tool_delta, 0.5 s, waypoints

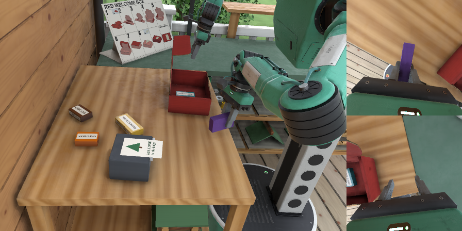R 137 499 1301, -26 97 0, 0 0 100, 60. L 223 529 784, -17 98 -9, -42 1 91, 23. Base. Camera 605, 5 55 83, 100 -8 0

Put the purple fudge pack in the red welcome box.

R500501501500501500500 L510617457492498538477 B500500500
